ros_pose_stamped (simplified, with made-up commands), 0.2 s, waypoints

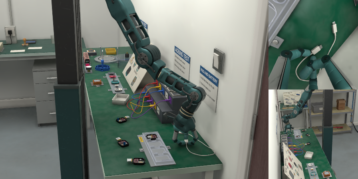R 411 -175 14, 20 28 -94, 90 32 29, 18, tips 0 -17 144, -18 -11 98, -12 7 150. Base. Camera 159 -1555 775, 1 94 -35, 100 -1 1
pose: {position: {x: 0.4109, y: -0.1746, z: 0.0137}, orientation: {x: 0.556, y: 0.813, z: 0.174, w: 0.003}}
gripper: {position: 0.0185}
thumb: {thumb_x: 0.0000, thumb_y: -0.0173, thumb_z: 0.1440}
index: {index_x: -0.0184, index_y: -0.0106, index_z: 0.0985}
middle: {middle_x: -0.0122, middle_y: 0.0071, middle_z: 0.1501}
base: {forward: 0.0000, left: 0.0000, turn_left: 0.000}

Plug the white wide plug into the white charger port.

pose: {position: {x: 0.4069, y: -0.1730, z: 0.0080}, orientation: {x: 0.558, y: 0.812, z: 0.172, w: -0.004}}
gripper: {position: 0.0275}
thumb: {thumb_x: 0.0000, thumb_y: -0.0171, thumb_z: 0.1455}
index: {index_x: -0.0186, index_y: -0.0108, index_z: 0.0992}
middle: {middle_x: -0.0242, middle_y: 0.0141, middle_z: 0.1561}
